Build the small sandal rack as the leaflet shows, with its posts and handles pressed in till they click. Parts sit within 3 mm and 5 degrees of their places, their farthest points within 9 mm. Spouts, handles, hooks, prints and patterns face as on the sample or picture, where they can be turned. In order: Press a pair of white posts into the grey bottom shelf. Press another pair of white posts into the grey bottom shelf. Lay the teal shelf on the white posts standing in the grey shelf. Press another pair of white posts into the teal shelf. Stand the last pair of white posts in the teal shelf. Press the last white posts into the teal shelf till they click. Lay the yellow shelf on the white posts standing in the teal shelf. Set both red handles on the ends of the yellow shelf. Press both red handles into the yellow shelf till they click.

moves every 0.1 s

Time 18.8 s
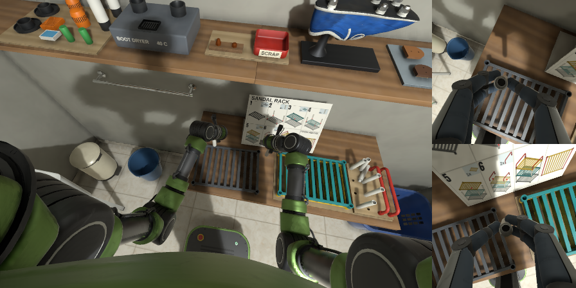C561 R568700355517592535592497462009t500487644i512510644m488515646e559656243 L499699370488590541599506516009t500512643i512486645m488486646e455655266

R487527516497494502500t500522490i500483491m500473485 L446528506499481503500
R490521513498495501500t500525487i500480489m500471483 L453524505499483503500t500469482i500532481m500533480
R492515509t500523489i500483491m500473485 L465517503500487502500
R495509505499498501500t500517493i500487494m500477489 L476511502500491501500
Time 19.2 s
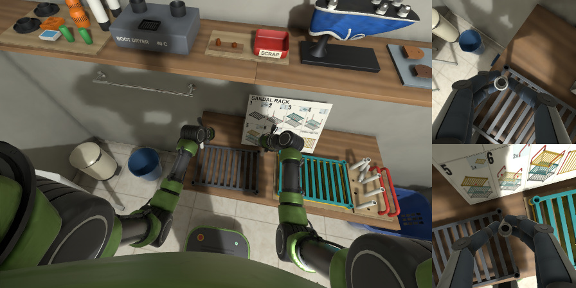C561 R565707360514593533594497467008t500487644i512509644m488515645e560655249 L484707372478590537594509534009t500512643i512487645m488486646e453656263

R497505502t500516494i500489495m500478490 L487505501
R499501500500499500500
Lt500470483i500531482
R500499499
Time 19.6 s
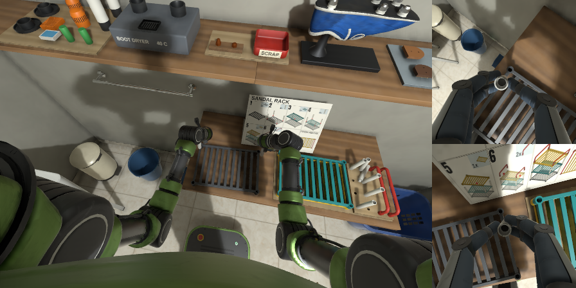C561 R565708360514593533595497468009t500486645i512509644m488514645e560655250 L482708373477590536593509536009t500512643i512487645m488486646e452656263

Rt500516493i500490495m500480490 Li500530482m500532481
Rt500515494i500491496m500481491
R500500501500500501500t500514494 L500500501t500470483
R499501506i500492496 L500501505
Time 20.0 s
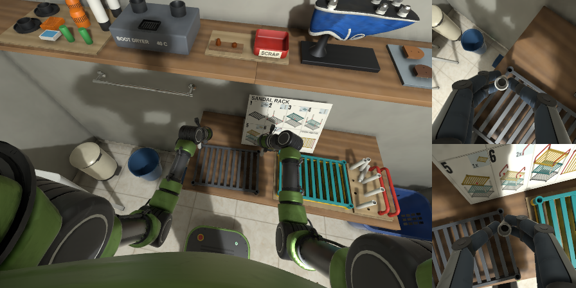C561 R565708361513593533595498468009t500486645i512509644m488514645e560655251 L482708373477590536593509536009t500512643i512487645m488486645e452656263

R499502512501500503500 L501502512
R499504520501500504500 L501504520500500499500
R499506521501500504500 L501506522
R499507517501500503500 L501507517
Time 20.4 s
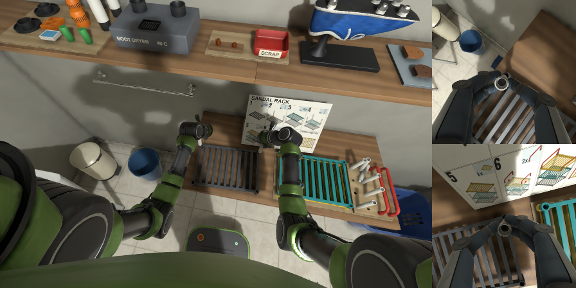C561 R564710367510594534595502468009t500486645i512509644m488514645e561654256 L482710379478591536593508536009t500512643i512487645m488486645e454655269

R499509508501500502500 L501509509
R499509502 L500509502
R499510499 L500509500
R499510499 L500510499
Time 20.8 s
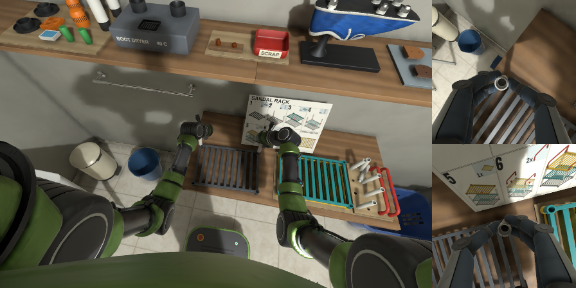C561 R564713368509594534595503468009t500486645i512509644m488514645e562653258 L482713381478591536593508536009t500512643i512487645m488486645e454654271

R500509499 L500509499
hold
R500504499t500517493i500490495m500479490
Rt500521490i500487493m500477488
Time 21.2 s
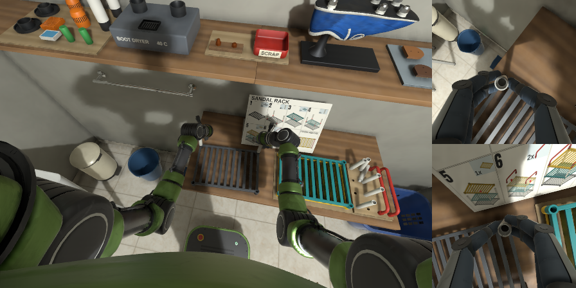C561 R564715369508593535595503468009t500486645i512509644m488514645e562653259 L482715381478590536593508536009t500512643i512487645m488486645e454654272

Rt500524488i500484492m500474487
Rt500525487i500483492m500473486
R500502499t500526486i500483491m500472485 L500503499
R500505499 L500506499
R500510499 L499511499
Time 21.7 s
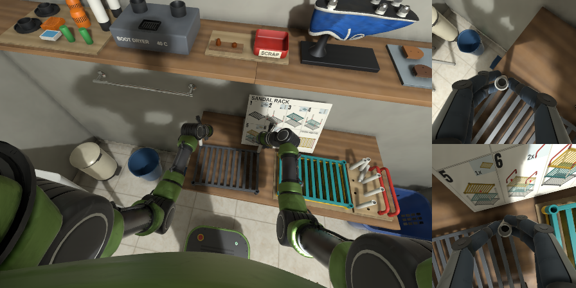C561 R564715369509593535595503468008t500487644i512509644m488514645e562653259 L483715382478590537593508536009t500512643i512487645m488486645e455654272

R500514499 L499515499
R500518499t500527486i500482491m500471485 L499518499
R500517499t500531480i500481490m500474488 L499519498t500466477i500528486m500529485
Rt500533478i500479489m500473487
